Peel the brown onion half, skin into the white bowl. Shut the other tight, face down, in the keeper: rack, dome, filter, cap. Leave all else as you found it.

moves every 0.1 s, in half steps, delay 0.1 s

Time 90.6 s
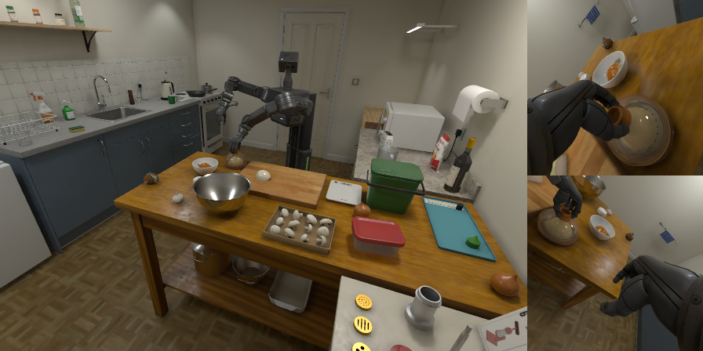C528 R432628687500600499454499411025t513513605i512565605m505536562r491534555l482532550e445572783 L460651621500600500580500560033t513484604i517439605m503438605r490444602l477443592e531570596

L507502503500602502500t500475493r500501500e572532463
L507502503502602500500e556522474
L509504502502602500500e543522481
L509504502502602500500e524520489
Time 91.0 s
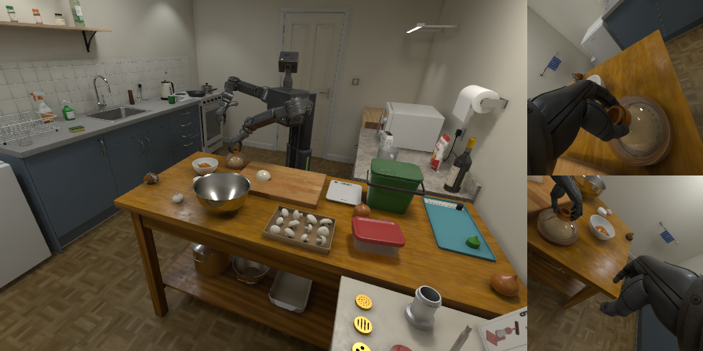C528 R432628687500600499454499411025t513513605i512565605m505536562r491534555l482532550e445572783 L461651621500600500600500506033t513484604i517439605m503437605r489444602l477443592e543575589

L508504500500600502500e514530491
L506502501500598502500
L506502501502598502500
L506502501504600499500
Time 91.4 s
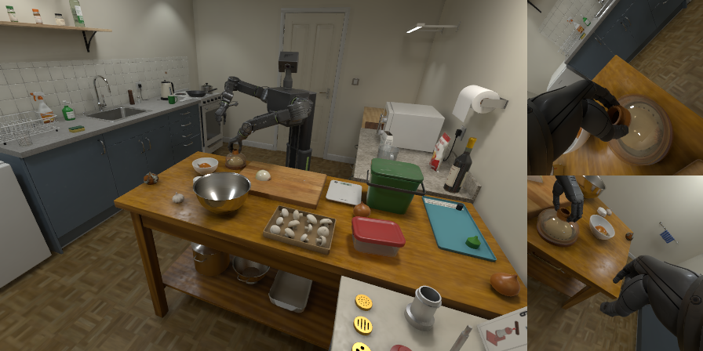C528 R432628687500600499453499411025t513513605i512565605m505536562r491534555l482532550e445572783 L461651621500600499587500452033t512484604i517439605m503437605r489444602l477443592e547579588

L506502501504600499500
L506502501504594499500
L506502501502578502500e455532518
L506502501502558500500
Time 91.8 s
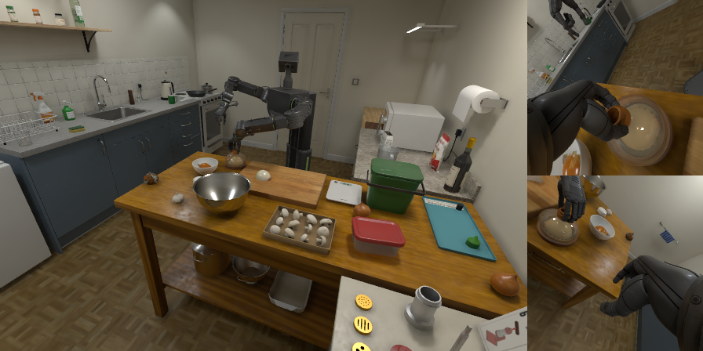C528 R432628687500600499454499411025t513513605i512565605m505536562r491534555l482532550e445572783 L462652621500600501549501413033t512484604i517439605m503437605r489444602l477443592e543590588

L507502503502534500500
hold
L505502503t503475493
hold
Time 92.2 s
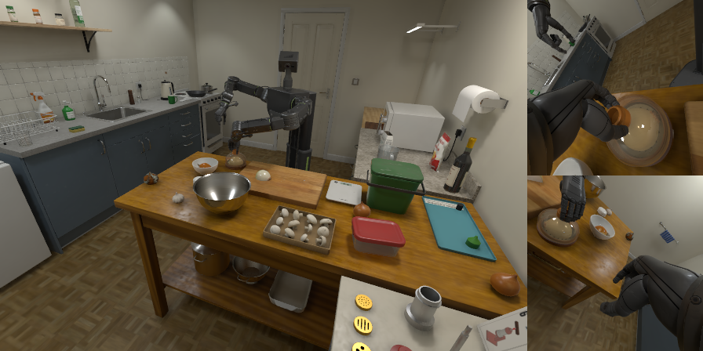C528 R432628687500600499454499411025t513513605i512565605m505536562r491534555l482532550e445572783 L462652620500600502531502405033t512484604i517439605m503437605r489444602l477443592e539592590

hold
Lt503480495i499512497m501509497
Lt501492499i500504499m500503499r500501500
L505500503t500501500i500499500m500499500r500499500
Lt500501500r500498500l500498500
Lt500501500i500498500m500498500r500497500l500497500
Lt500501500i500498500m500497500r500497500l500496500
Lt501505500i500495500m500495500r500494500l500494500
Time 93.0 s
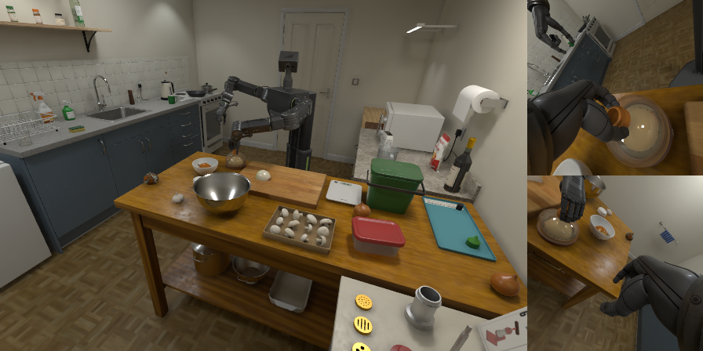C528 R432628687500600499454499411025t513513605i512565605m505536562r491534555l482532550e445572783 L462652621500600502531502405038t511487604i517437605m503436605r489442602l477442592e539592590

Lt501507500i500494500m500494500r500489500l501490500
Lt501504500m500497500
Lt501501500
Ll500496500
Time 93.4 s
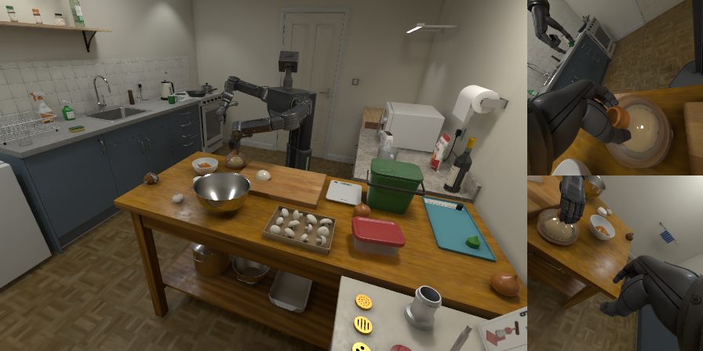C528 R432628687500600499454499411025t513513605i512565605m505536562r491534555l482532550e445572783 L462652621500600502531502405049t512492604i517432605m503430605r489432602l477432592e539592590

L502498500500496500500
L502496502500488500500t500499500
L500496502498464500500
L500498502498438500500e536476484
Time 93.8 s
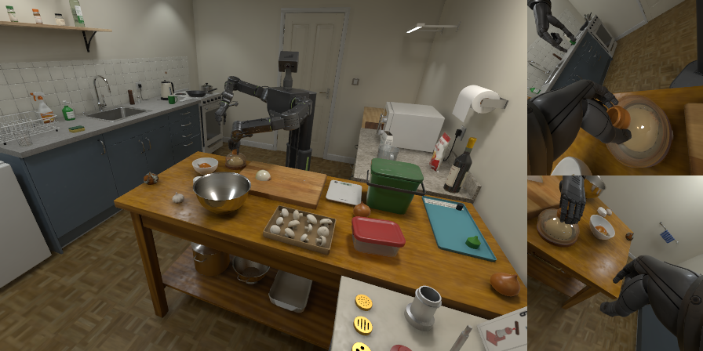C528 R432628687500600499454499411025t513513605i512565605m505536562r491534555l482532550e445572783 L462652621500600502534502406048t513492604i517431605m503430605r489430602l477428592e539592590

L500498502498410500500
L500498502500390500500
L499498504500388502500e526422497
L499498504502394502500e507428505
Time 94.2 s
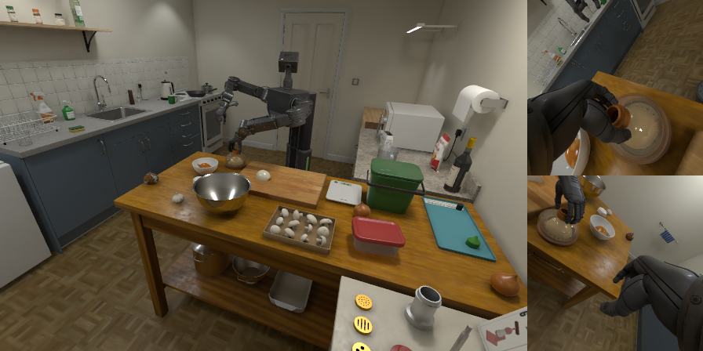C528 R432628687500600499454499411025t513513605i512565605m505536562r491534555l482532550e445572783 L462652620501600500576499435048t513491604i517431605m503430605r489430602l477428592e546587587

L499498506502400502500e504470501
L499498506502392500500
L496496501500380502500
L493494495499370504500
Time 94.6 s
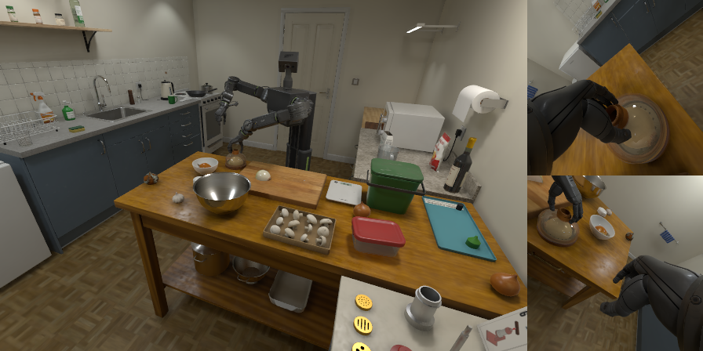C528 R432628687500600499454499411025t513513605i512565605m505536562r491534555l482532550e445572783 L462652622502600501599498489048t513491604i517431605m503430605r489430602l477428592e547579588

L491494496497368505500e435522522
L493496497497372505500e417498534
L496498499496382503500e405470546
L499498496496406501500e416460548
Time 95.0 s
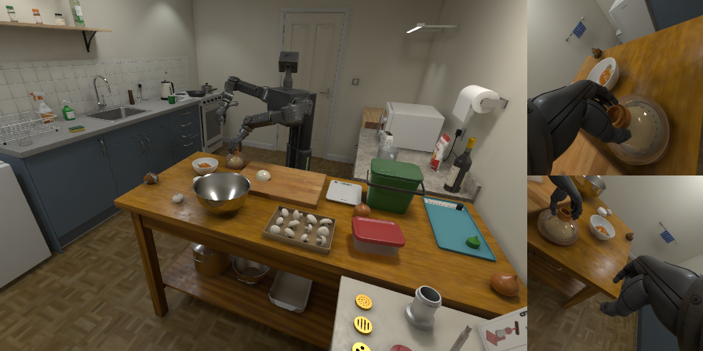C528 R432628687500600499454500411025t513513605i512565605m505536562r491534555l482532550e445572782 L460652621499600501581500559048t513491604i517431605m503430605r489430602l477428592e539583590

L499496496498432500500e432460545
L502496498498460498500
hold
hold
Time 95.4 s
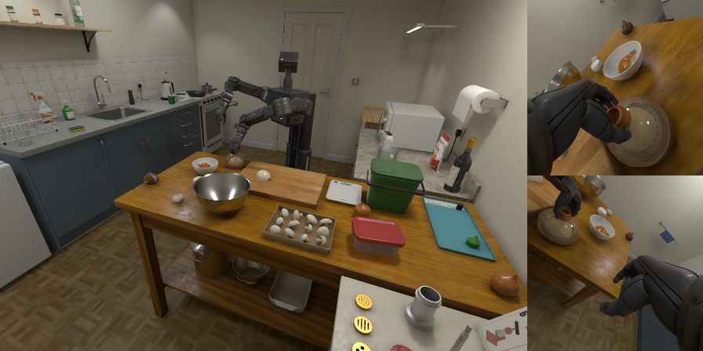C528 R432628687500600499454499411025t513513605i512565605m505536562r491534555l482532550e445572783 L460651620499600499554501584048t513491604i517431605m503430605r489430602l477428592e528577597

L504500499
L504500499500500500500
Lt500499500i501501500m500501500r500501500
Lt500495500i501505500m500505500r500505500l500504500
hold
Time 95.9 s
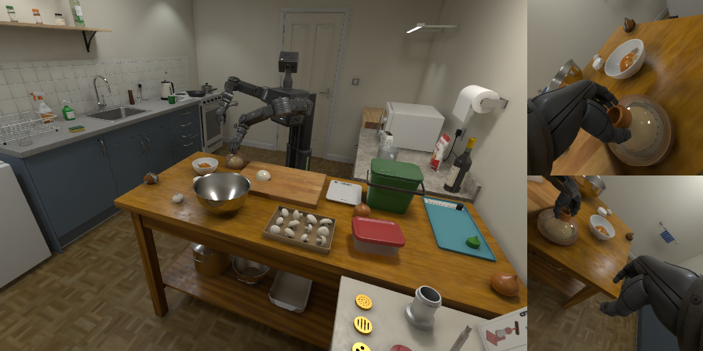C528 R432628687500600499454499411025t513513605i512565605m505536562r491534555l482532550e445572783 L460651620499600499552501585047t513491604i518431605m503431605r489430602l477428592e527576597

Lt500495500i500505500m500505500r500505500l500504500
Lt500496500i500505500m500505500r500505500l500503500
Lt500501500i500505500m500505500r500505500l500503500
Lt500499500i500501500m500501500r500505500l500505500
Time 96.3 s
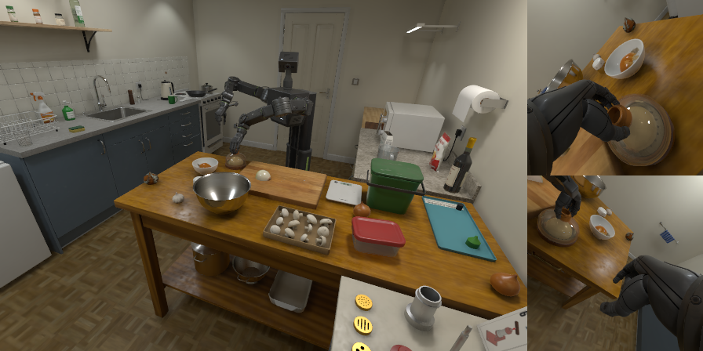C528 R432628687500600499454499411025t513513605i512565605m505536562r491534555l482532550e445572783 L460651620499600499552501585038t513487604i518437605m503436606r489437602l477433592e527576597

Lt501485498i499506499m500503499l500506500
Lt502472493i499512497m500506498
Lt503465489i499517496m501509497
Lt503468489
